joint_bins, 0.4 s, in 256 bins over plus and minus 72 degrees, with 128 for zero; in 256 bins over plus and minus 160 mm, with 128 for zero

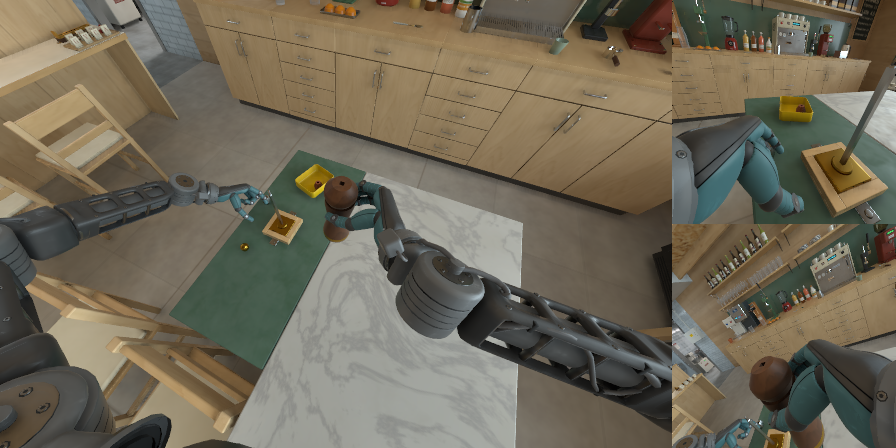R joints 85 33 -83 128 31 -56 139, 444 125 342, 7 89 -46, 100 -8 0, 46, tips 15 16 124, 20 77 126, 4 77 126, -12 73 122. L joints 56 83 -86 84 152 -34 -35, 505 460 40, -2 -60 -80, -100 3 0, 45, tips 15 -5 124, 15 -87 125, 7 -44 74, -10 -40 66. Torso joints 387. Base. Head 25 59. Camera 221 29 676, 47 22 -86, 43 -90 0

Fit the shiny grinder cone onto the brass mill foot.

128 128 128 128 128 128 128 84 128 128 128 128 128 128 128 128 128 128 128 128 131 128 130 125 123 124 134 122 128 128 128 128 128 128 128 128 128 128 128 128 128 128 128 128 128 128
